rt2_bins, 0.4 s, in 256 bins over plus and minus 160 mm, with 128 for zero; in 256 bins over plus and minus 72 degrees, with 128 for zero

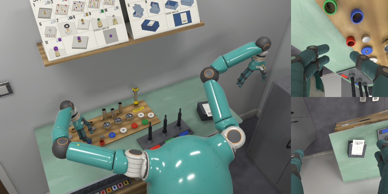R 341 -490 405, 0 0 -100, 0 100 0, 126, tips 0 -75 146, 12 74 147, -12 74 147. L 446 414 123, -16 -37 -92, 92 -40 0, 36, tips 0 27 146, 12 -26 146, -12 -26 146. Base. Camera -671 374 1376, 72 -19 -67, -26 -96 -1

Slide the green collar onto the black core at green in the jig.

0 128 128 128 128 128 128 0 128 128 128 128 128 128 128 128 128 127 167 88 127 128 128 181 128 128 128 128 128 128 128 128 128 128 128 128
